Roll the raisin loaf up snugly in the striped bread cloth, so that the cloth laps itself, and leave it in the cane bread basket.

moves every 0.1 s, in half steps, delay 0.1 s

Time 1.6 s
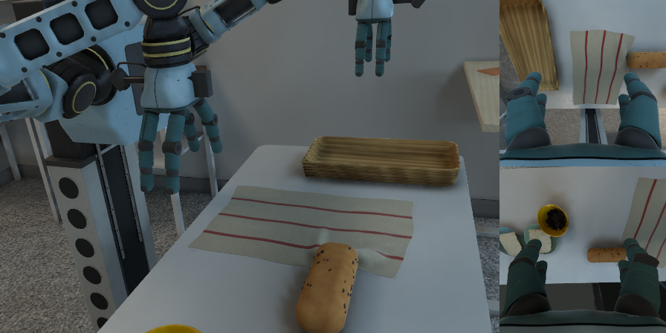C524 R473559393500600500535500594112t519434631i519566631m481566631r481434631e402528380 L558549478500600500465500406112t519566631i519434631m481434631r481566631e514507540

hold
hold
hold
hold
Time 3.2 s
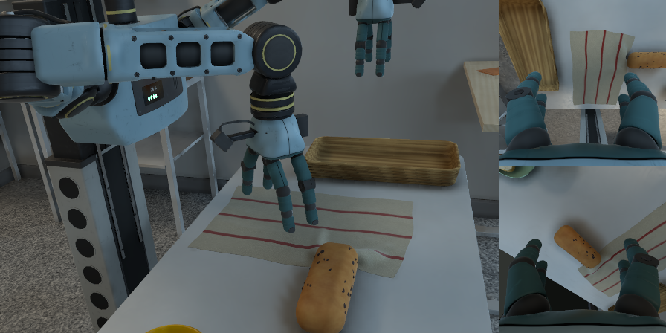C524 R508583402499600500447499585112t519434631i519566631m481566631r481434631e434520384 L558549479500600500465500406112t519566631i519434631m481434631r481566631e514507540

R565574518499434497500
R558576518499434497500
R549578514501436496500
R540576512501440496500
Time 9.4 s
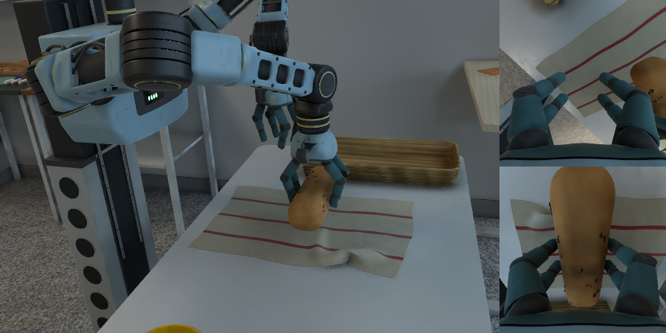C524 R523605456500600499407500536063t519460631i519539632m481539632r481461632e471525410 L504594496501600500566499425044t519529631i519469631m481469631r481531631e510498559

R500572575 L404602534499438502500t500496499i500506499m500506499r500494499
R497582537501502498500 L421598528499444502500t500502501i500499501m500499501r500501501
R499572509 L442582521499454502500r500507502
R498556499 L459562514501466503500
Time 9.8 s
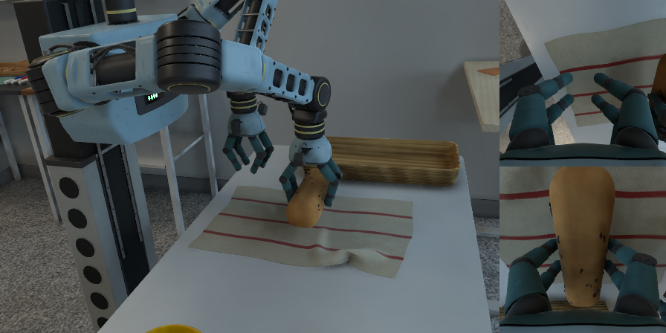C524 R523618468499600499407500536063t519460631i519539632m481539632r481461632e476532418 L489612502501600500588499453033t519526631i519476631m481476630r481524630e508498543

R498530499 L477536509499480502500i500497500m500497500
Lr500501500
hold
R498498499
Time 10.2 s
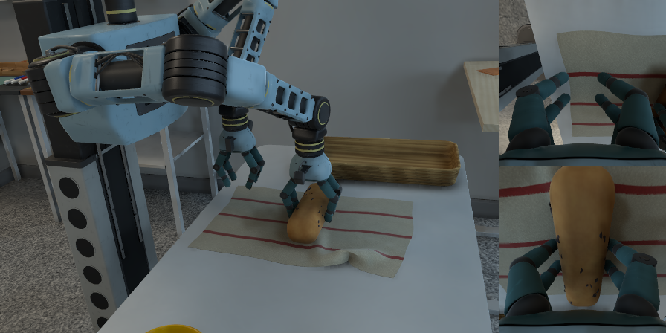C524 R523623468500600500407500536063t519460631i519539632m481539632r481461632e477534418 L485619503500600500593500464040t519528631i519472631m481472631r481528631e508499538

hold
hold
hold
L497500501
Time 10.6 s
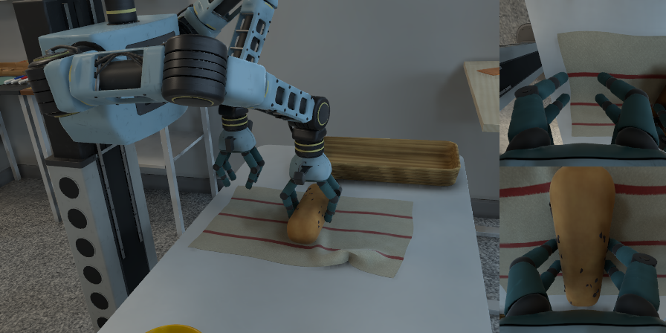C524 R524624468500600500407500536063t519460631i519539632m481539632r481461632e477534418 L485619503500600499593500464040t519528631i519472631m481472631r481528631e508499538

R498498499
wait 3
R497498501i500497500m500497500r500504500
Rt500501500i500499500m500499500r500501500
Rt500499500i500501500m500501500r500499500
Rt500496500i500503500m500503500r500497500
Rt500494500i500505500m500505500r500495500
Rt500487500i500514500m500513500r500486500
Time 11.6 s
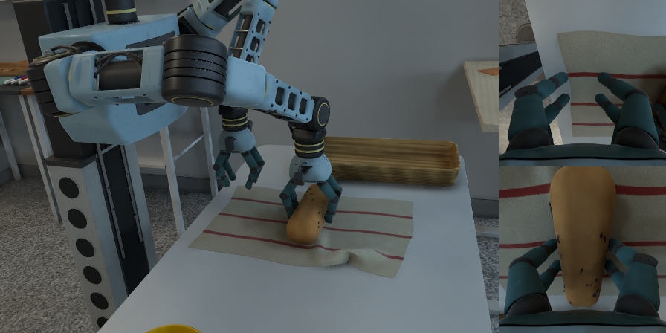C524 R523623468500600500407500536068t519457631i519542632m481542632r481458632e477534418 L485619503500600499593500464040t519528631i519472631m481472631r481528631e508499538

Rt500490500i500512500r500486499
Rr500491499
Ri500503499r500497499
Rm500501499
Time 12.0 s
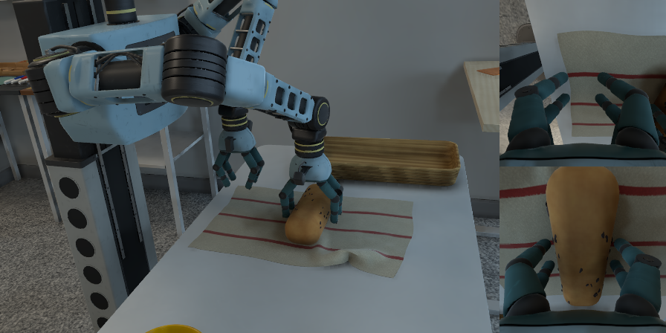C524 R523623468500600500407500536089t519447631i519553632m481553632r481446631e477534418 L485619503500600499593500464040t519528631i519472631m481472631r481528631e508499538

R499496502r500501500
R497478501
R497452501
R496420499
R488402499
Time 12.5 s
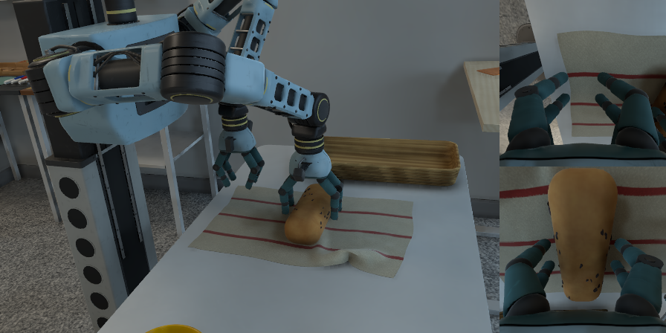C524 R523619468500600500407500536089t519447631i519553631m481553631r481447631e475530416 L485619503500600499593500464040t519528631i519472631m481472631r481528631e508499538

R458414501
R422442501
R392474502
R378494502e464470461
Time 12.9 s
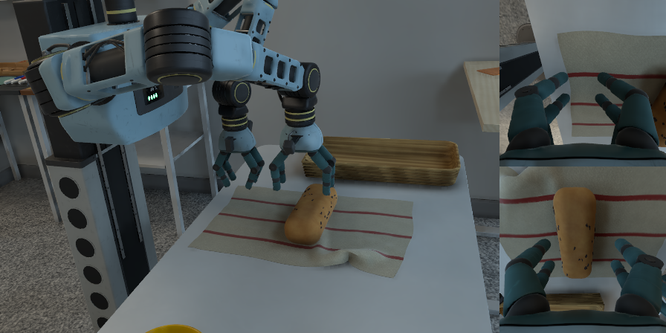C524 R515605468501600500407501536089t519447631i519553631m481553631r481447631e470522410 L485619503500600499593500464040t519528631i519472631m481472631r481528631e508500538

R374506502e466476465
R374510502e468480469
R374512502e470484473
R374516502e476490479
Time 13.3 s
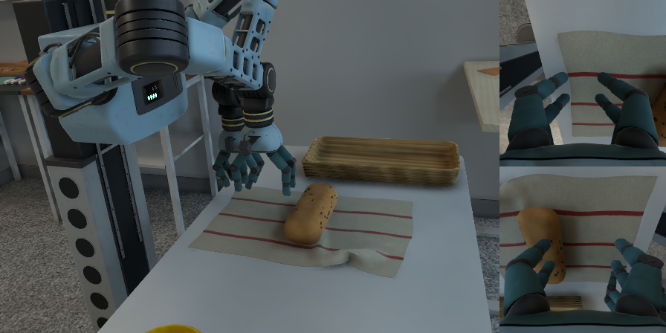C524 R494606468501600500407501536089t519447631i519553631m481553631r481447631e464518404 L485619503500600499593500464040t519528631i519472631m481472631r481528631e508500538

R381530502e487498487
R395544502
R426554503501498503500
R457554503
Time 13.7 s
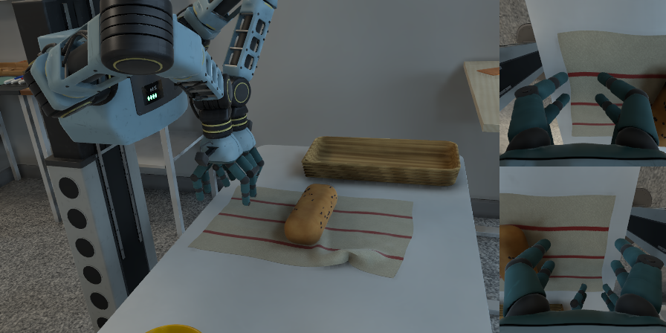C524 R474612467501600500407501536089t519447631i519553631m481553631r481447631e463518403 L485619503500600499593500464040t519528631i519472631m481472631r481528631e508500538

R479538503
R492520502
hold
hold
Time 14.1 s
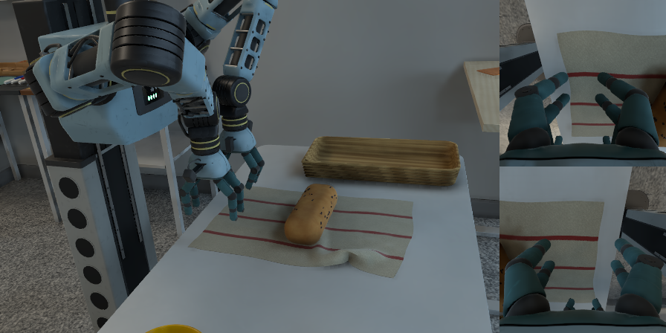C524 R471618468500600500407500536089t519447631i519553631m481553631r481447631e465521404 L485619503500600500593500464040t519528631i519472631m481472631r481528631e508500538

hold
R500512500t500505500i500494500m500493500r500506500 L500512500
R502526501500502500500t500511500i500488500m500487500r500512500 L501524498
R502536501t500511500i500488500r500512500 L501534498503500499500
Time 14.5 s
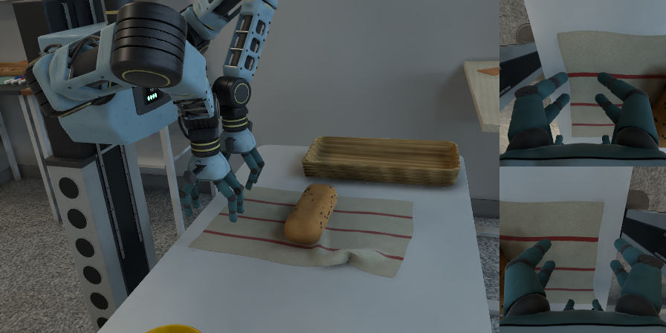C524 R471620468500600500407500536081t519451631i519549631m481548631r481451631e466523404 L485620503500600500593500464040t519528631i519472631m481472631r481528631e508501536

R502538501t500511500i500488500m500488500r500512500 L501536498
R499538502t500511500i500488500m500488500r500512500 L500536500
R497536501t500511500i500488500m500488500r500512500 L500534500
R497528501t500501500i500498500m500498500r500502500e509516508 L497528501e503520478
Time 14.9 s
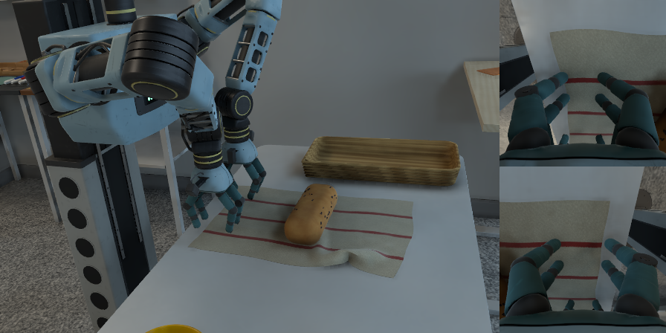C524 R471627468500600500407500536053t519465631i519535631m481534631r481465631e468528406 L485627502500600501593500464040t519528631i519472631m481472631r481528631e509506531

R499520502t500504499i500493499m500493499r500507499e507510507 L500520500e501514484
R499510502t500505500i500495500m500496500r500505500e504504505 L499510502e499506490
Rt500504500i500495500r500505500
Rt500507499i500491499m500491499r500509499
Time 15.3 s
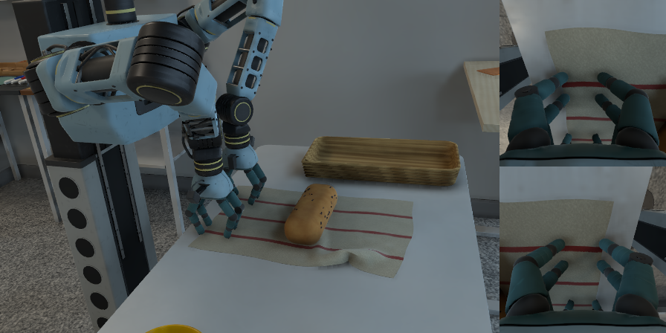C524 R471629468500600500407500536044t519469631i519529631m481529631r481470631e469529407 L485629502500600501593500464040t519528631i519472631m481472631r481528631e509507529

Rt500508499i500490498m500490498r500511498
Ri500490498m500490498
Rt500506500m500493499r500508499
Ri500497500m500497500r500504500
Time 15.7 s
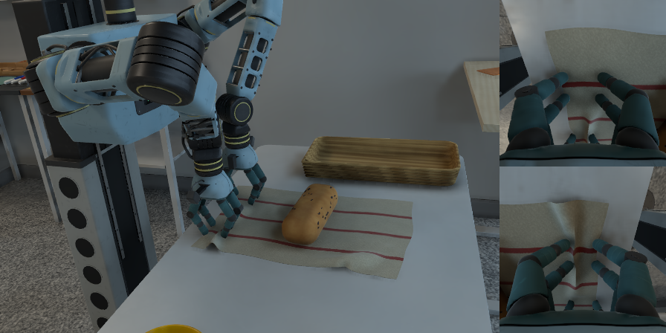C524 R471629468500600500407500536027t519476630i519519629m481519629r481479629e469529407 L485629502500600501593500464040t519528631i519472631m481472631r481528631e509507529

Ri500500501m500500501r500501501 Lm500500501
hold
Rt500503500i500498500m500498500r500503500 Lt500495499i500505500m500505500r500495500
R497504501t500511497i500485495m500485495r500515495 Lt500495500
Rt500520493i500472487m500472487r500528487 Lt500495500
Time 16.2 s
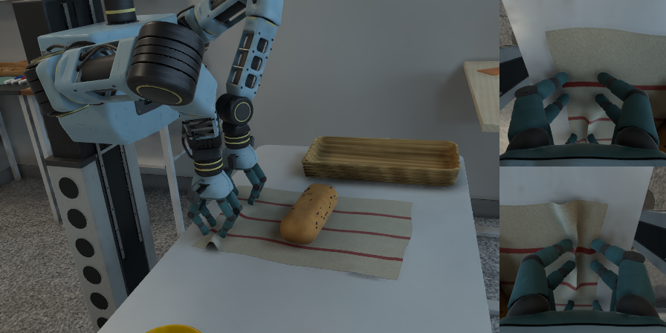C524 R471629468500600500407500536023t519479630i519518630m481518630r481481630e469529407 L485629502500600500593500464037t519526631i519473631m481473631r481527631e509507529

Rt500524489i500467481m500467481r500534481 Lt500496500i500505500m500505500r500495500
Rt500519491i500474485m500474484r500526484 Lt500495500i500505500m500504500
Rt500517492r500527484 Lm500504500r500496500
Rm500474484 Lt500496500i500504500m500504500r500496500
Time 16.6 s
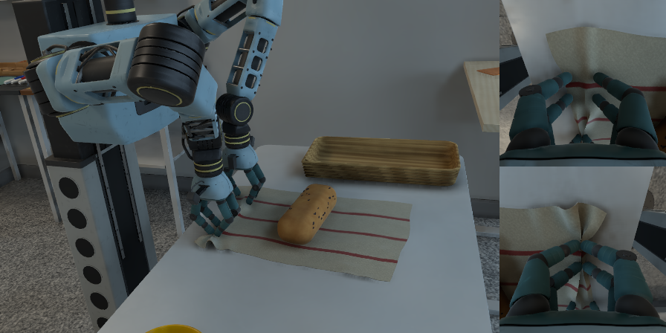C524 R471630468500600500407500536000t519489627i519505625m481507626r481492627e469529407 L485629502500600500593500464026t519521631i519479631m481478631r481522631e509507529

Rt500518491 Lt500495500i500504500m500504500r500496500
Rt500519491i500476485m500473483r500527483 Li500504500m500504500r500496500
Lt500496500i500504500m500504500r500496500
Rt500519490r500528482 Lt500496500i500504500r500496500
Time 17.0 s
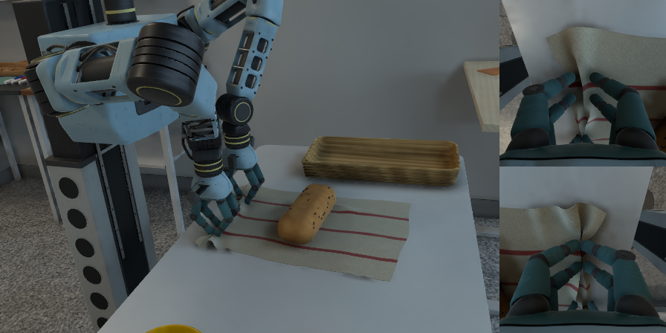C524 R471630468500600500407500536000t519490628i519505626m481507627r481492627e469529406 L485629502500600501593500464017t519516631i519483631m481482630r481518631e509507529

Ri500475484m500472482 Lt500496500i500504500m500500501
Rt500520490 Lt500496501i500504501m500498501r500502501
Lt500496501i500498501
Ri500475483 Lt500495500
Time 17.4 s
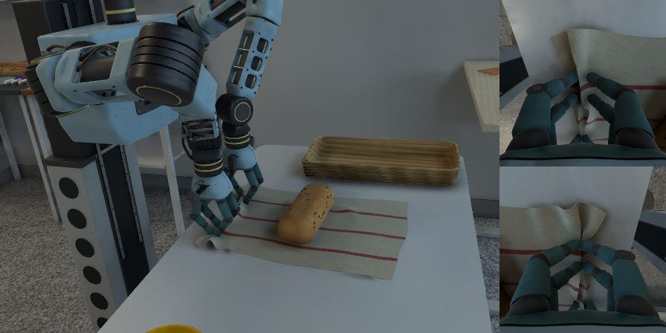C524 R471629468500600500407500536000t519490628i519505627m481507628r481492628e469529406 L485629502500600501593500464008t518512631i519487631m481484631r481516631e509507529

Rt500520489r500529481 Lt500494500i500497500r500502500
Rm500472481 Lt500494500
Lt500494500
Lt500494500
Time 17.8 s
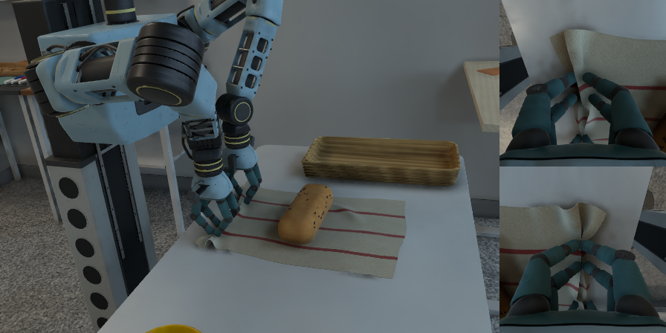C524 R471629468500600500407500536000t519490629i519505627m481507628r481492628e469529406 L485629502500600501593500464004t518505631i519485631m481483631r481517631e509507529

Lt500495498i500508498m500507498r500493498
Lt500487492i500523490m500522491r500477491
Lt500479485i500535479m500534480r500466480
Lt500477483i500537475m500532479r500468479
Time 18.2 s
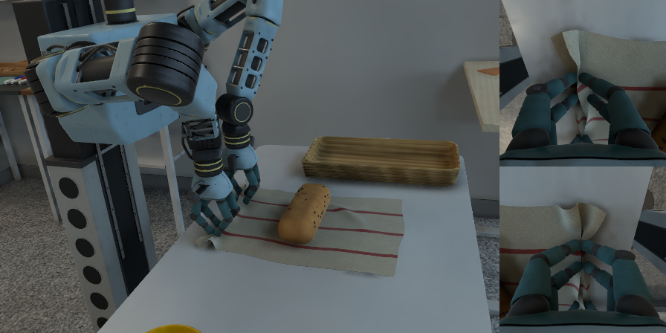C524 R471629468500600500407500536000t519490629i519505627m481507628r481492628e469529406 L485629502500600501593500464000t518502631i519486631m481492628r481508628e509507529

Li500537476m500528481r500472481
hold
Lt500476484m500527482
Lr500473482
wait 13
R509474497 L509476497
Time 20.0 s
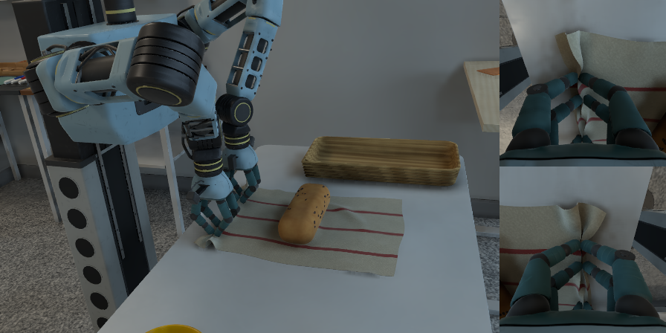C524 R471629468500600500407500536000t519490629i519505627m481507628r481492628e469529406 L485629502500600501593500464000t518503630i519487630m481493628r481507628e509507529

R520446492 L520448492
R539420485 L540420484
R555412479 L555412479
R577418472 L573418470
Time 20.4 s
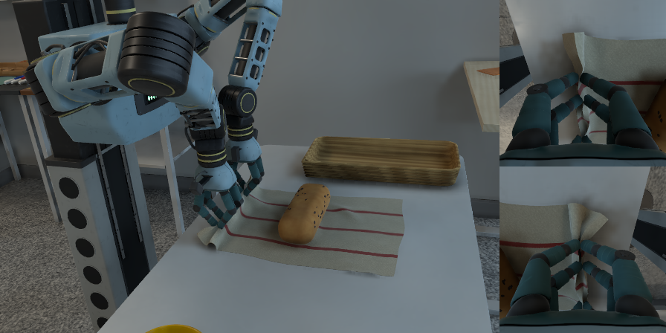C524 R476620466500600500407500536000t519490629i519505627m481507628r481492628e464521403 L490620500500600501593500464000t518503630i519487630m481493628r481507628e509500539

R591430465i500474483 L588430466
R602446460 L601446462
R607456456e492494497 L606456458e529534543
R610468456500500500500e504502505 L608468457e533548530
